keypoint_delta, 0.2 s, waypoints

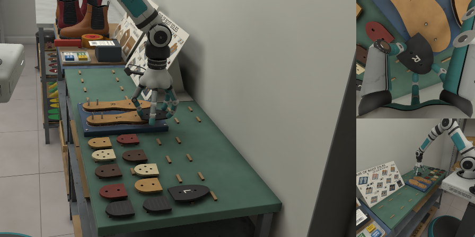R -32 563 1253, 1 100 0, 96 0 29, 79, tips 0 -45 147, 115 -37 127, 29 39 147, -29 39 146, -112 -37 129. Base. Camera 641, 3 42 91, 100 -8 0

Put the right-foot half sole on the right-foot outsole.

R475500550512500506484500497t500517494i500500500m488485495r512486495l500500500 B500500500
